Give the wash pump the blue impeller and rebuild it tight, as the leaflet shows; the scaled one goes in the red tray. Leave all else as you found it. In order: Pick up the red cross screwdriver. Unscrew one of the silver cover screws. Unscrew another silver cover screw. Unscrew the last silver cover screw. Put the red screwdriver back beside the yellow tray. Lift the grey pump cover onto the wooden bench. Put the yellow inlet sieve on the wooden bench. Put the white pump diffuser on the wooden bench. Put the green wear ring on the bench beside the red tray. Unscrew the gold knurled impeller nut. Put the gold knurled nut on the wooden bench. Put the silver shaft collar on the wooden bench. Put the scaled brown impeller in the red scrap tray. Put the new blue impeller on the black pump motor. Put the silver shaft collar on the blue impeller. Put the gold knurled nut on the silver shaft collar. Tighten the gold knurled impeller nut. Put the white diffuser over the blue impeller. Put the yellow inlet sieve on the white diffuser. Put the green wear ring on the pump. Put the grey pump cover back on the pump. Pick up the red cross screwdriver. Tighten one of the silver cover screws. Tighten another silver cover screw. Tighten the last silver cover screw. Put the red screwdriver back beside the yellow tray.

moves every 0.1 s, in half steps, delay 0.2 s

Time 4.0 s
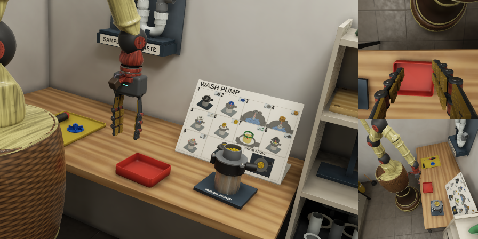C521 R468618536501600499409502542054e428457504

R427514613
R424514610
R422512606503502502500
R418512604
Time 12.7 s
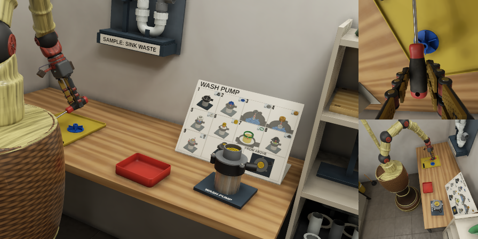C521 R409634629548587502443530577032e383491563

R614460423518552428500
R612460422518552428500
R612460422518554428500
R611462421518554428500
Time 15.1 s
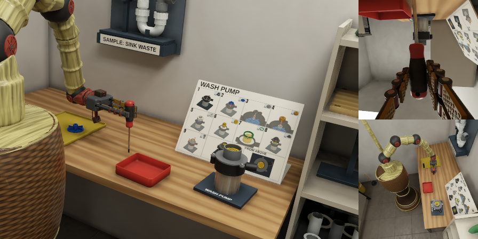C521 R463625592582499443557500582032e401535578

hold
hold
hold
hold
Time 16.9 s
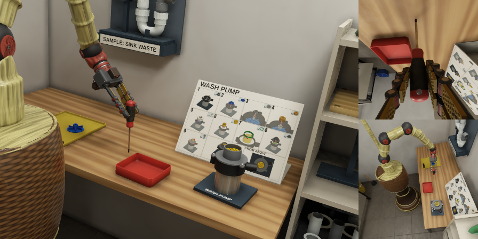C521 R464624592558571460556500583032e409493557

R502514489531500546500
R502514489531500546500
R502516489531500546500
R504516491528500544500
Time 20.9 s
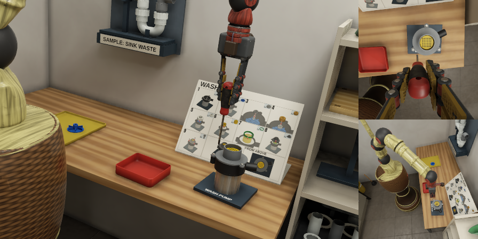C521 R542581531500600500586500450030e453466500

hold
R496496499
hold
hold
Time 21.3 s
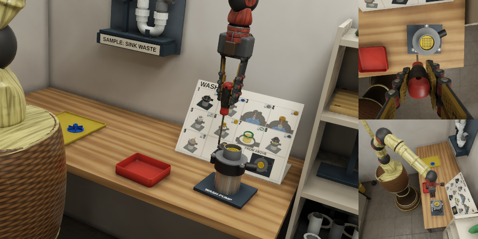C521 R543581532500600500587500450030e453467500

R496496499
hold
R493500507
R488508521
R487520525500498500500
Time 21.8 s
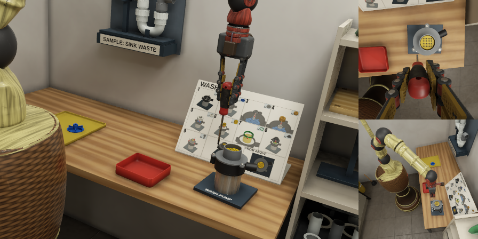C521 R542581532500600500587500450030e453466500

R491534516500496500500
R496540502500494500500
R498532496
R498520496
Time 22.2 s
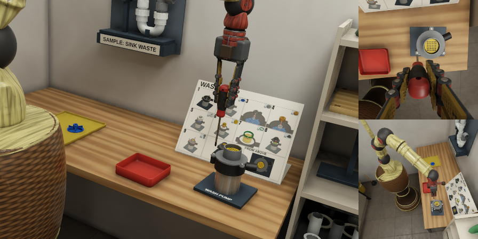C521 R541586536500600500587500451030e454468502

R496512499
R494508501501474498500
R497504501500428500500
R499504502500394500500
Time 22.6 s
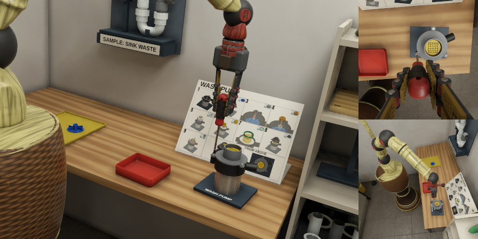C521 R541592536500600500588500453030e455470503

R498504503500380500500
R496504502502378501500
R494504501502378501500
R494504501503378499500
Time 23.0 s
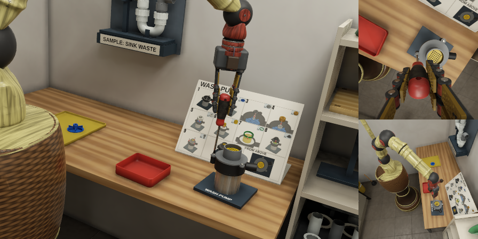C521 R541592536500600500599500515030e456471503

R492504502501378498500
R493504500500380500500
R493504500500380500500
R494504498502378501500
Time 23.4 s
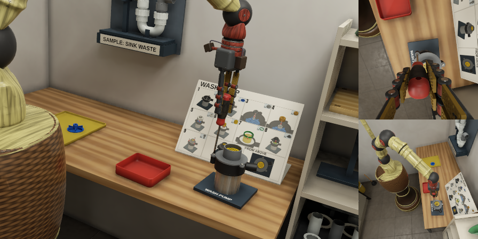C521 R540592537500600500552500585030e455470503

R492504497502378501500
R492504497500378500500
R492504497500378500500
R493504495500378500500
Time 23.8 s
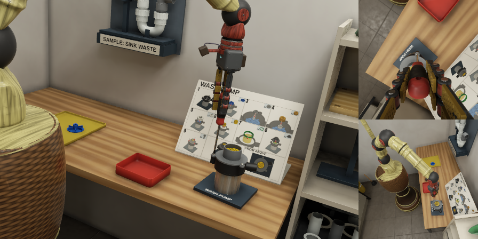C521 R540591537500600500469500595030e455470503

R495504494500378500500
R495504494500378500500
R495506494500378500500
R496506495500378500500
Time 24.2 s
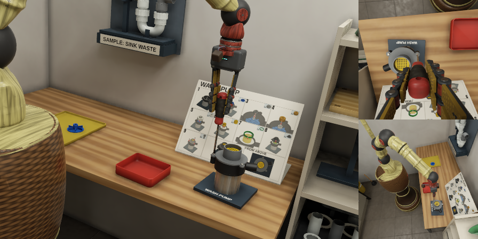C521 R539591537500600500407500538030e455470503

R496504495500378500500
R496504495498380499500
R496506495501380498500
R499506494501378498500
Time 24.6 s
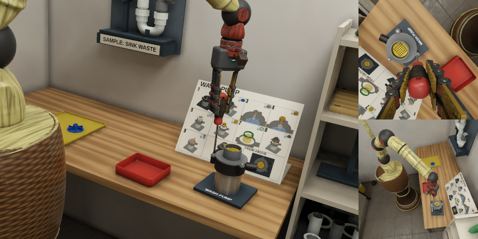C521 R539591536499600500411500454030e455470503

R501504496501378498500
R499504497499404497500
R497506498499450497500
hold
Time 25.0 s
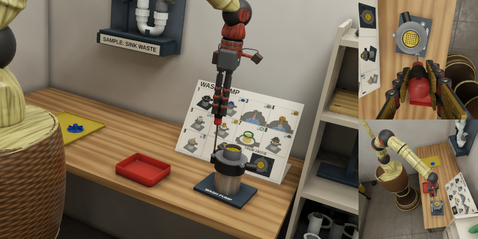C521 R540591535499600500477500403030e456470503

hold
hold
R497498498
R497492498498508499500
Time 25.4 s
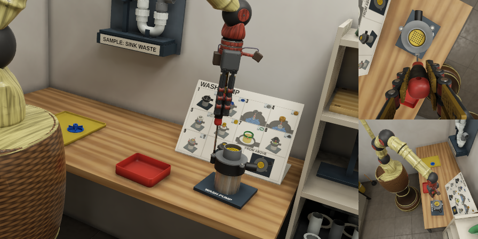C521 R540591535500600500499500400030e455470503

R496490499498548499500
R494490498498592499500
R493492500499614497500
R493496500500618500500
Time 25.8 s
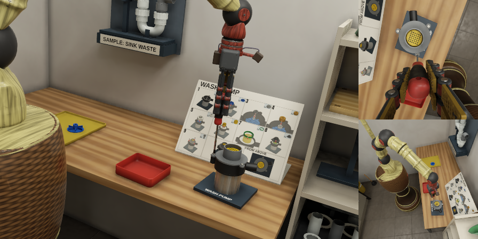C521 R540591536500600500476500403030e455470503

R496496502500620500500
R498496503500622500500
R498496503500620500500
R496496502500620500500
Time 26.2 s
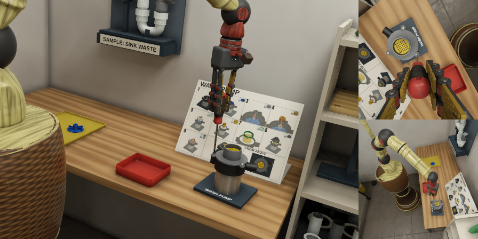C521 R539591536500600500411500454030e454469503

R497494501500620500500
R499494502500622500500
R500496500500622500500
R500498500500620500500
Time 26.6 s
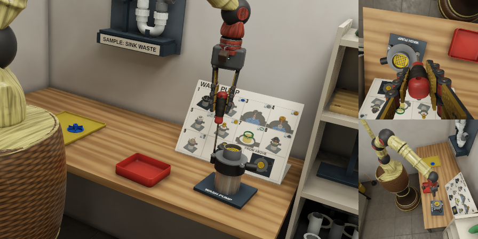C521 R539591537500600500407500538030e454469503

R500496500500620500500
R500496500500620500500
R501496498498620499500
R499496497498620499500
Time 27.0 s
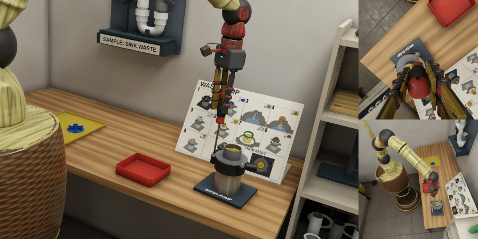C521 R540591537500600500470500595030e455469503

R499494497500622500500
R499496497500622500500
R499496494500620500500
R498496496500620500500
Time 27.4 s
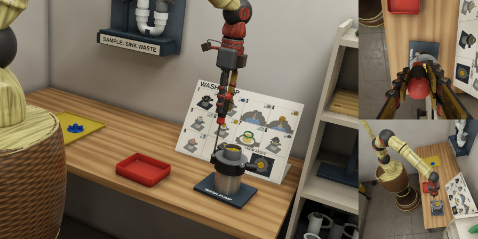C521 R541591537500600500553500585030e455470503

R498494496501622498500
R498496496498614499500
R497502498498572499500
R496508499500520500500
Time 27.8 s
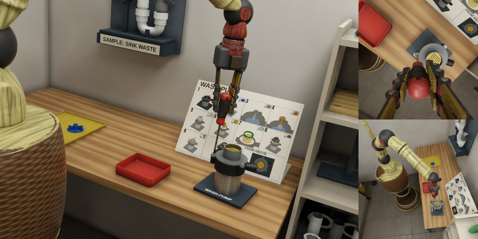C521 R541591536500600500599500514030e455470503

R496506499500456500500
R497504501501408498500
R496504502500384500500
R496504502500378500500
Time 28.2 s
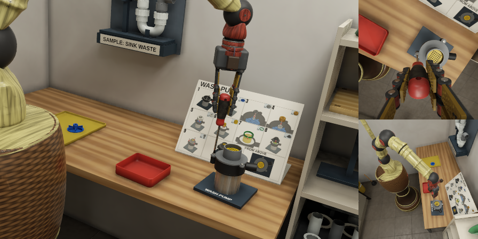C521 R541591536500600500599500515030e456470503

R494504501500376500500
R493504500500376500500
R493504500500378500500
R494504498502378501500
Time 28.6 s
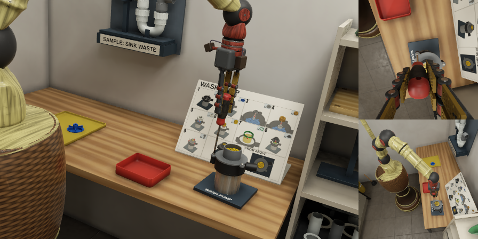C521 R541591537500600500553500585030e456470504

R492504497502376501500
R492504497500376500500
R492504497500378500500
R492504497500378500500
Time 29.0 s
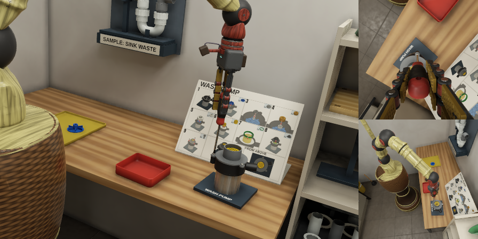C521 R540591537500600500470500595030e456470503

R493504495500376500500
R495504494500376500500
R495504494500378500500
R496504495500378500500
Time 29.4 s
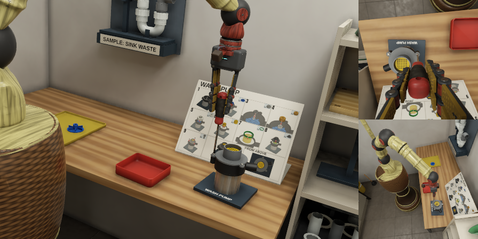C521 R539591537500600500408500538030e455469503

R496504495500376500500
R496504495500376500500
R496504495498378499500
R496504495499378497500
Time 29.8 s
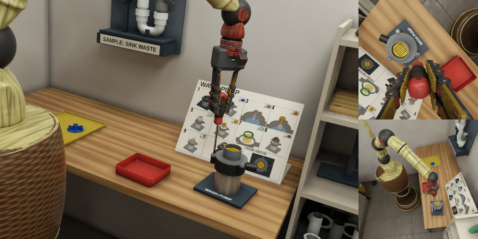C521 R539591536500600500411500454030e455469503

R499504494500378500500
R501504496500384500500
R499504497500424500500
hold
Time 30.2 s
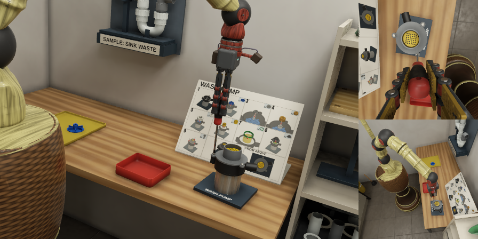C521 R540591536499600500477500403030e455469503

R494504498499494497500
hold
hold
R497496498
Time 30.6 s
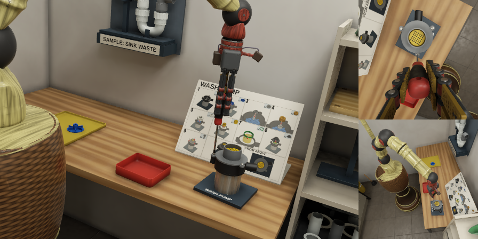C521 R540591536500600500499500400030e455469503

R497490498500506500500
R497488498500548500500
R496490499498592499500
R494494501498616499500
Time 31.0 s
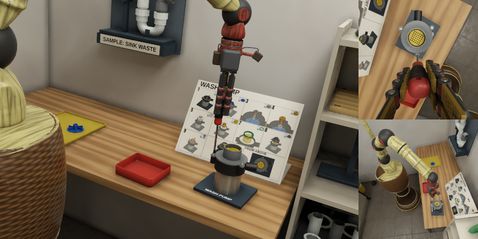C521 R540591535500600500494500400030e455469503

R493494503500620500500
R494496501500620500500
R497496501500620500500
R497496501500620500500
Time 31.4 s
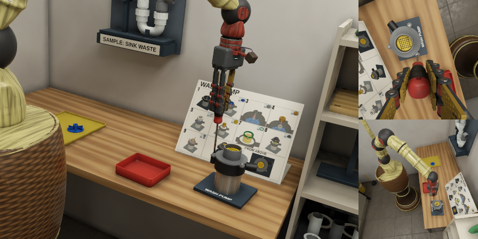C521 R539590536500600500423500436030e454469503

R498494503500620500500
R498496503498620499500
R499496502498622499500
R500496500500622500500
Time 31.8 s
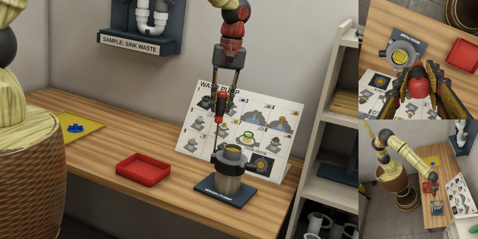C521 R539590537500600500401500517030e454469503

R500496500500620500500
R500496500500620500500
R500496500500620500500
R501496498501622498500
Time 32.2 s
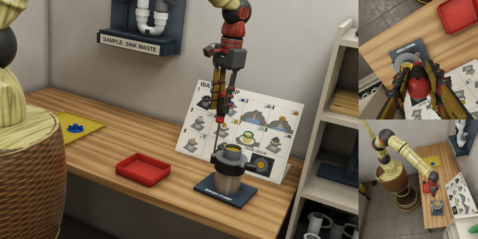C521 R540590537500600500449500586030e455469503

R499496497500622500500
R498496496500620500500
R499496497498620499500
R499496494498620499500
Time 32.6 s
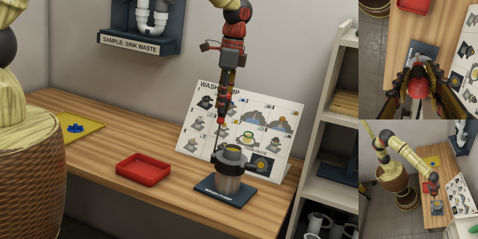C521 R540590537499600500534500594030e455469503

R498494496500620500500
R498494496501622498500
R498496496500614500500
R495504497500572500500
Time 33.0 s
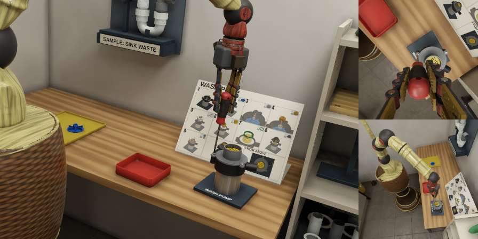C521 R541590536500600500594500535030e456469503

R497508498500520500500
R497506501498456499500
R496502502500408500500
R496502502501384498500
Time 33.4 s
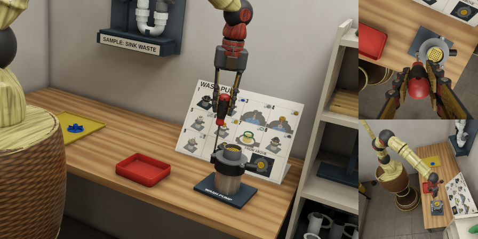C521 R541591536500600500600500498030e456470503

R494502501501378498500
R494502501500376500500
R494502501500376500500
R494502501500378500500
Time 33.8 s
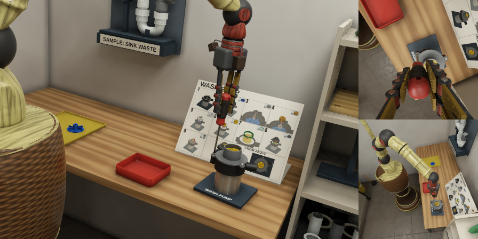C521 R541591537500600500571500571030e456470503

R494502498502378501500
R494502498502376501500
R492502497502376501500
R492502497500378500500
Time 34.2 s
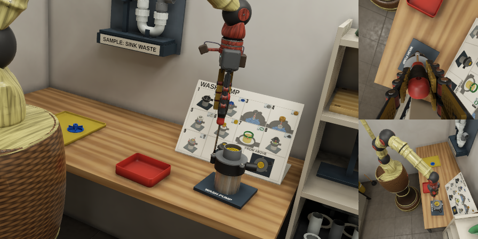C521 R540591537500600500492500600030e456470504

R492502497500378500500
R492502497500376500500
R493502495500376500500
R495502494500378500500
